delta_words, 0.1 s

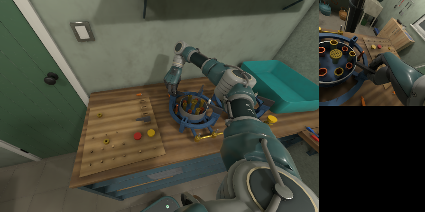R 82 455 511, 4 100 -4, -53 -1 -84, 3, tips 15 37 124, 24 55 125, 7 55 125, -10 43 56, -22 42 51. Base. Head -28 48. Camera 583, 0 75 67, 100 0 0

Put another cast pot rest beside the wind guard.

R down 5 tipaway 0 close 3t502513496i498494498m499494497r500500500l500500500
